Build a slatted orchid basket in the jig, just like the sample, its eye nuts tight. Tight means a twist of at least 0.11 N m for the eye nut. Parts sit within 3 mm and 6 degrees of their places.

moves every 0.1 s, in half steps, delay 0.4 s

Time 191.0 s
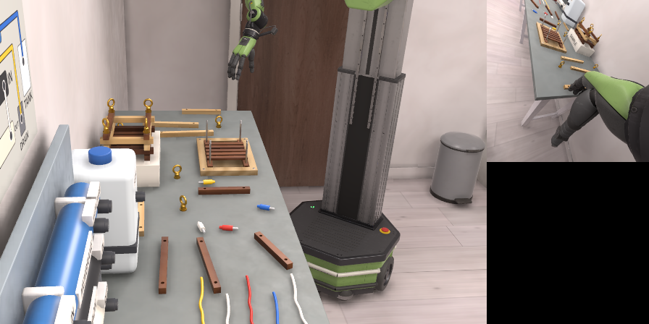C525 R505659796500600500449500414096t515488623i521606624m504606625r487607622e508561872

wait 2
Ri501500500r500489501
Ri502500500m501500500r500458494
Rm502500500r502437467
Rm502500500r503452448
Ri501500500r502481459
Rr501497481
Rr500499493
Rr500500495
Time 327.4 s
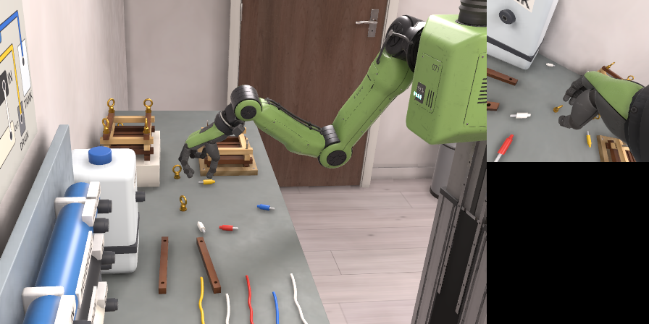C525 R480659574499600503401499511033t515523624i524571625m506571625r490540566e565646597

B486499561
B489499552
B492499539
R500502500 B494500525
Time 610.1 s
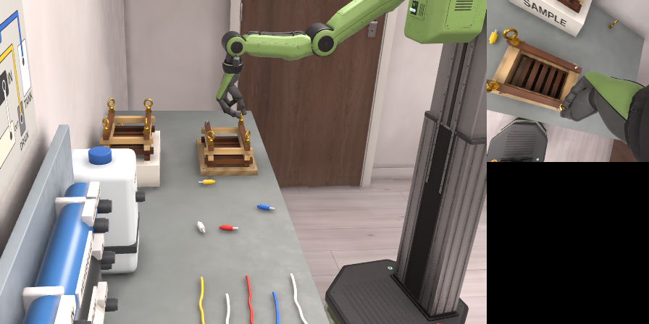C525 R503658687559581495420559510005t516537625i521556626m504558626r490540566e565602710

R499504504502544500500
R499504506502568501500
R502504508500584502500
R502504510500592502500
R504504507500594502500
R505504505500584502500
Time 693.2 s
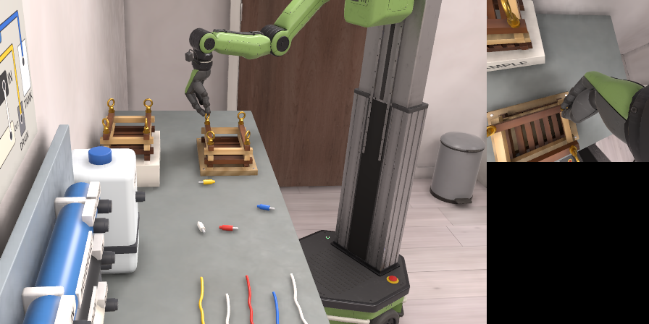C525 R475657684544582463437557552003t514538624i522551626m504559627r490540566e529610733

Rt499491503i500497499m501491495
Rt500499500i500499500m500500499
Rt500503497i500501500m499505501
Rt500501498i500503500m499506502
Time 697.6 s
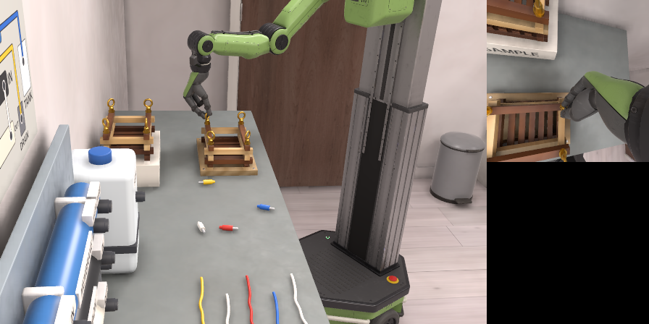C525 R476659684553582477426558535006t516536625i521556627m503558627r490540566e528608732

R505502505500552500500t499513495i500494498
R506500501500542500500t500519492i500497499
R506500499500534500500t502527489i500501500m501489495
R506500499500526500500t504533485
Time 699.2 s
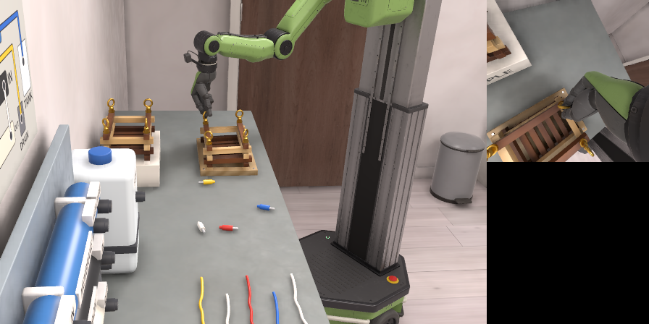C525 R477659685533582453453558567000t513537625i520549625m504550624r490540566e532613735

Rt501490500i500515501m500514501
Rt502492500i502518501m502517501
Ri503519501m503516501
Ri503511501m504507500
Ri501499501m501498501
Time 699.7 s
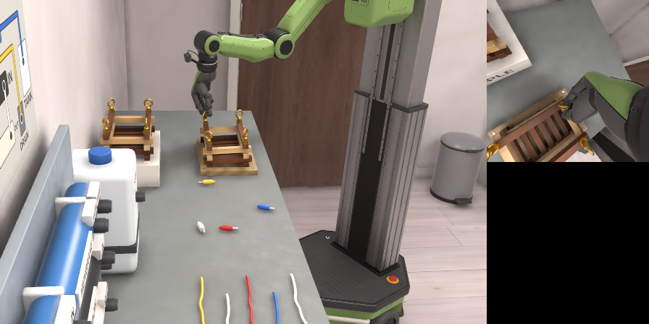C525 R477659684533582453453558567003t512535624i520552624m503554624r490540566e532613735

Rt501500500i500495500m500494500
Ri500495500
hold
Rm500499500
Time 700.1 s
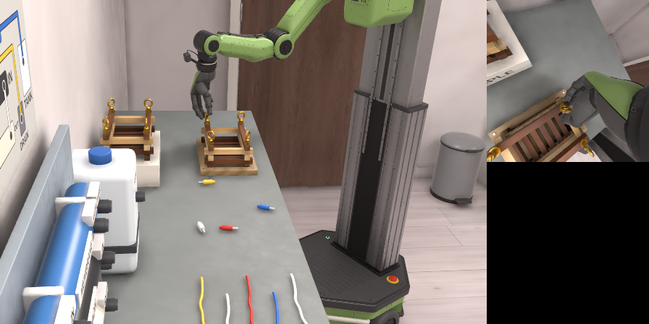C525 R476659685533582453453558567030t514527624i523572625m506573625r490540566e532613735

R500500500500498500500
R498500498500482500500
R497500496500462498500
R497498494502452498500
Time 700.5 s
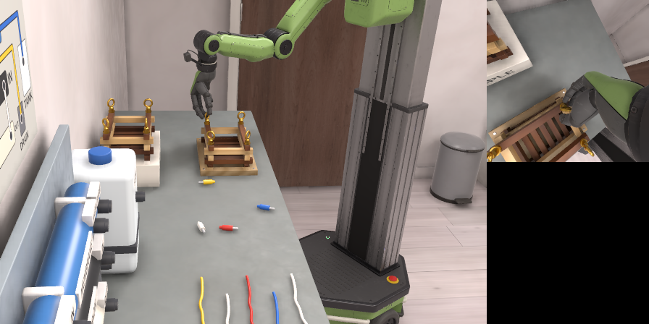C525 R476659684533582453453558567024t515527624i523566625m506567625r490540566e532613735

R497498494500452498500
R498500496500460500500
R498500498500470500500
R500500500500482500500
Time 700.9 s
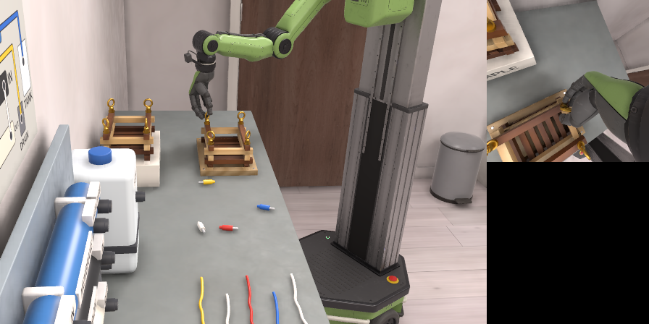C525 R476659684540582458444558560024t515527624i524566625m506566625r490540566e531612734

R500498498500492500500
hold
hold
R500500500500500500500
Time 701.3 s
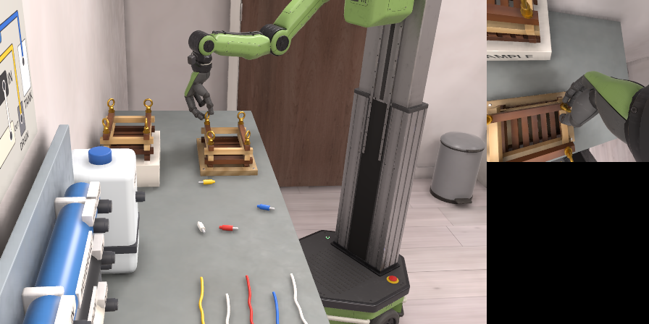C525 R476659684551581472430558541024t515527624i524566625m506566625r490540566e529609733

hold
Rt501505500i497495500m498494500
Rt501514499i498493500m497491500
Ri499493500m498491499
Ri500493499m500491498
Rt501510499i499494500m501489497
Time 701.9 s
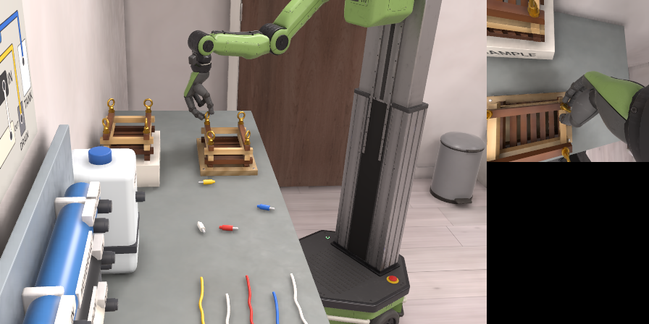C525 R476659684552581474428558539024t515528624i523566625m506566625r490540566e528609732

Rt501514497i499493499
Rt501520495i499493499m501489496
Rt501524491i500492498
Rt500524491i500492498
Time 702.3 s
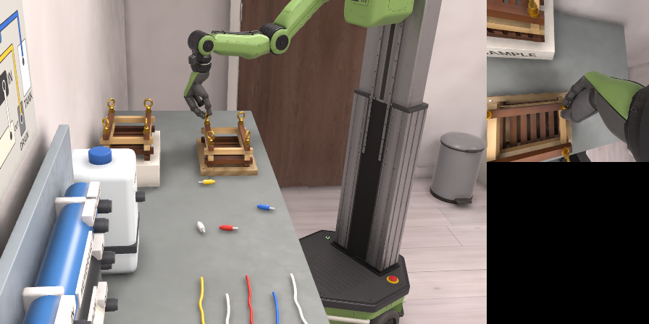C525 R476659684552581474428558539008t516536625i522557625m504559626r490540566e528609732

Rt499522492
hold
hold
R502504498500508500500
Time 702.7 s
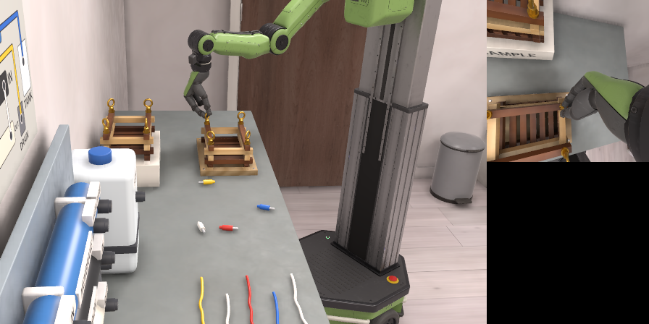C525 R476658684552582474428558539005t516537626i521555626m505559627r490540566e528609732

R502504500500516500500
R502504500500522500500
R504504500500526500500
R504504500500528500500
R504504498500526498500t497508496i500503500
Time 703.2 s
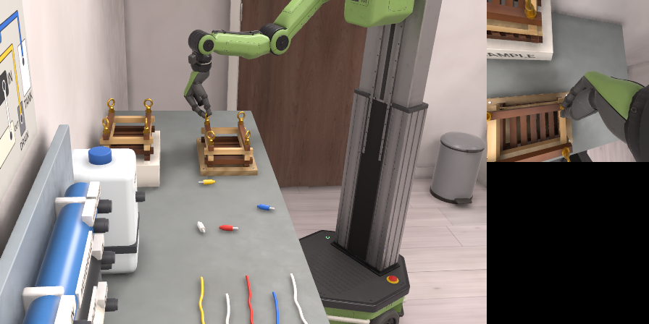C525 R476658684550582472429558541005t516536626i521554626m505559627r490540566e529609733

R504504498500520498500t498513494i500507501
R504504498500516500500t499515493i499507501
Rt501522490i500501500
Rt504530486i500497499
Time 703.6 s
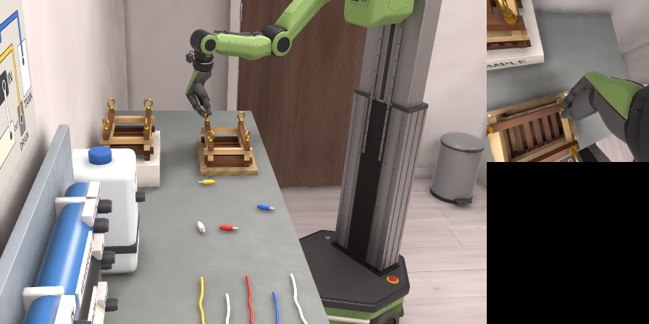C525 R476658684544582463437557553006t514535626i521552626m505559627r490540566e530611734

Rt505534485
R505502495500502498500
hold
R502504496
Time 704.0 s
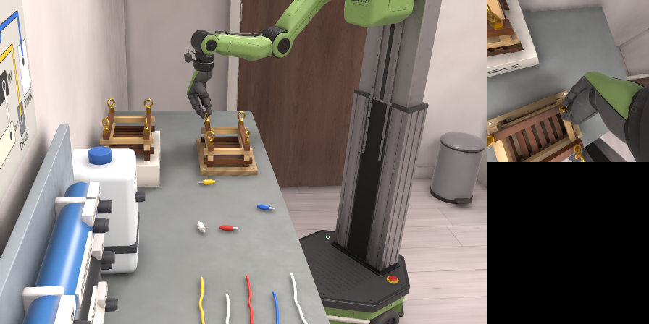C525 R476659685540582459442557558010t512533624i521557626m505558626r490540566e530612734

hold
hold
hold
Rt503524490i500499500m500490496
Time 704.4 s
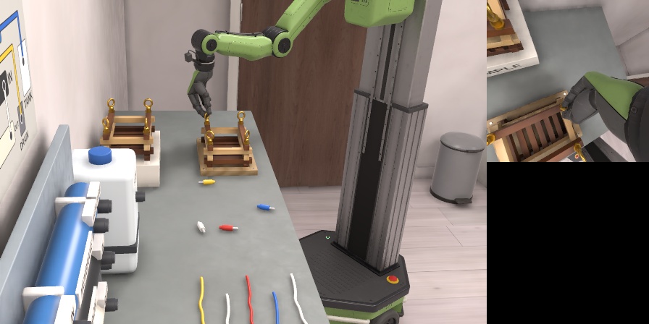C525 R476658684540582459443557558007t512536624i521555625m505561627r490540566e530611734

Rt501508498i500499500m500497499
Rt500499500i500501500m500501500
Rt500498500i500503500m500503500
Rt500498499i500505500m500504500
Rt500497499i499505500m500505500
Rt502492499i501510500m500506499
Rt502494500i502508500m501503499
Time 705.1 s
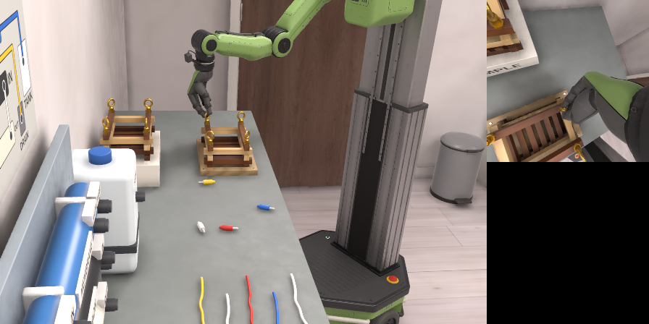C525 R476659685540582459443557559009t512534625i521555625m505561627r490540566e530611734

Rt502497501
Ri502502500
hold
hold
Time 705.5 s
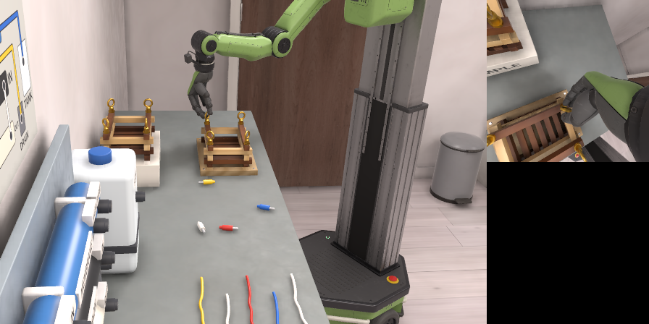C525 R476659684541582459443558559020t513529624i521562625m505567626r490540566e531611734

hold
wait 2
R500498500
R500494500
R500490500
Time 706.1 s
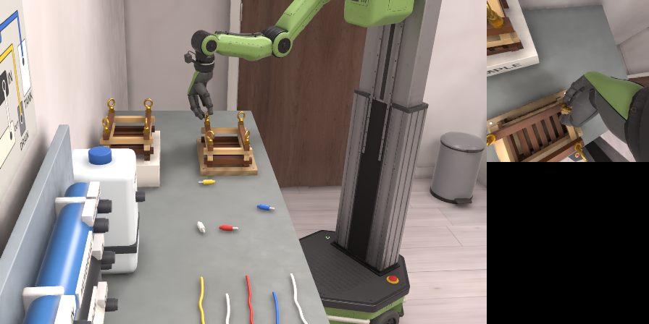C525 R476659684541582459443558559027t514526625i524567625m506568626r490540566e531611734

R500484500
R500470502500500502500
R502454504498500504500
R512452514495502507500
R523460525492506513500
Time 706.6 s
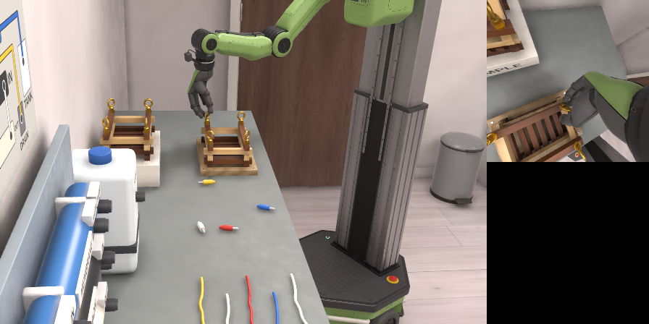C525 R476657684541582459443558559027t514526625i524567625m506568626r490540566e530611734

R532474532492506515500
R532486532492504513500
R522496519495502507500
hold
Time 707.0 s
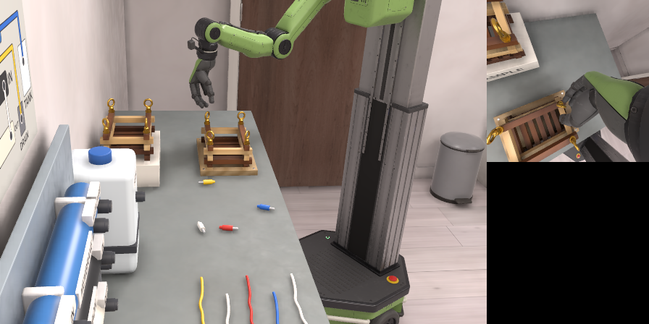C525 R477649686536582456441557558027t514526625i524567625m506568626r490540566e531613735

R500500496
hold
hold
hold
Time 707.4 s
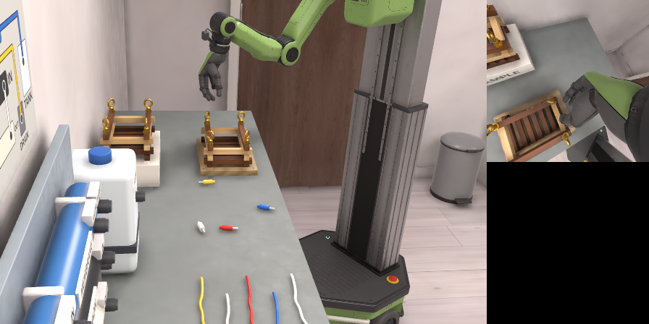C525 R482646692528583451438554557027t514526625i524567625m506568626r490540566e538621742

B500500504
R500500500 B500500516
B500500534
R501500496 B500500550
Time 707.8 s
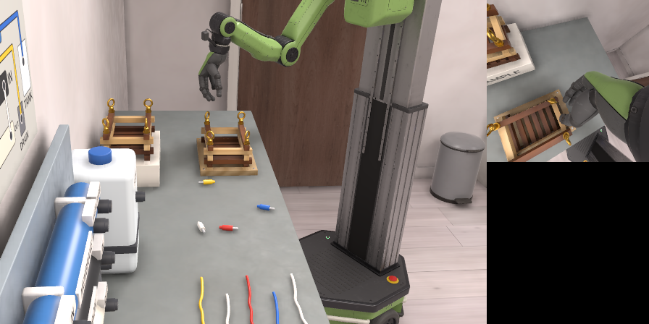C525 R482646691529583452439554557027t514526625i524567625m506568626r490540566e539621742

B500500561
B500500567
B500500567
B501500561
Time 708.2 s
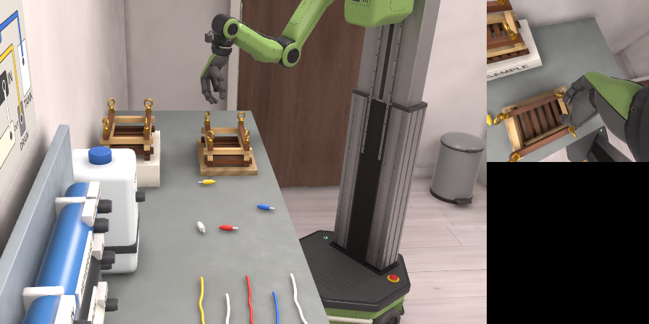C525 R486646683532583453435555553027t514526625i524567625m506568626r490540566e539621738

B501500550
B501500536
B501500519
R501500503
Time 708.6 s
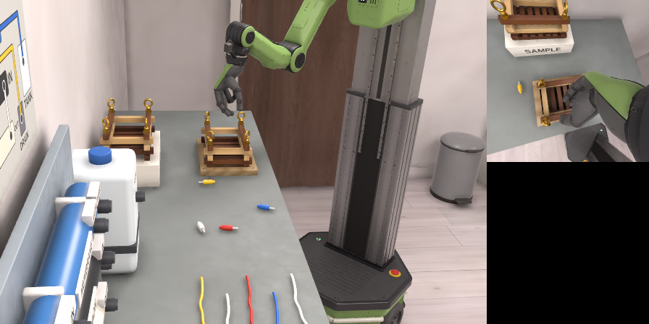C525 R501646658540583461426555539027t514526625i524567625m506568626r490540566e542621723

R498500504
R499500502
hold
hold
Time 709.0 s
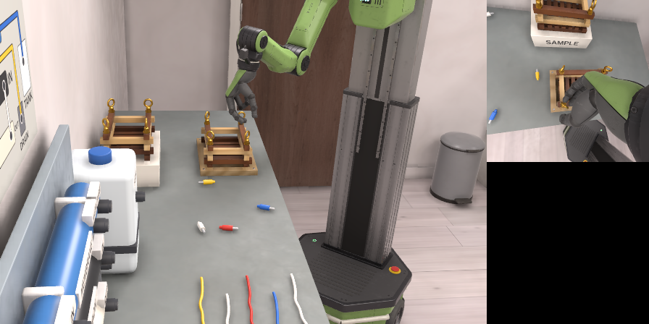C525 R509646647543583464423554533027t514526625i524567625m506568626r490540566e545621715

R497518501506502496500
R495538502511502492500
R493548501513502491500
R496548500513502491500
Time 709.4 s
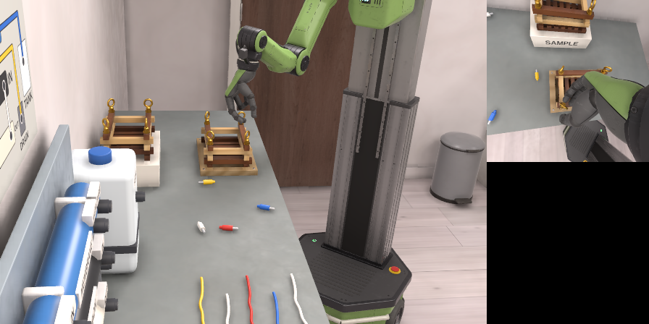C525 R509646648543583464423554533027t514526625i524567625m506568626r490540566e545621715

R498540499510500494500
R500528500504500496500
R502514501
R499504502500500500500
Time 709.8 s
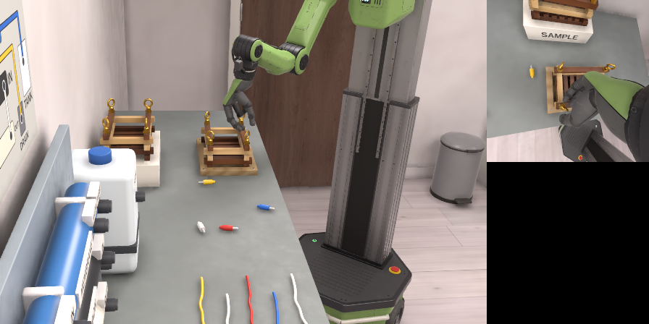C525 R508654648547583470426556538027t514526625i524567625m506568626r490540566e544620713

R499500502
hold
hold
Rt502515499i498493500m498490499
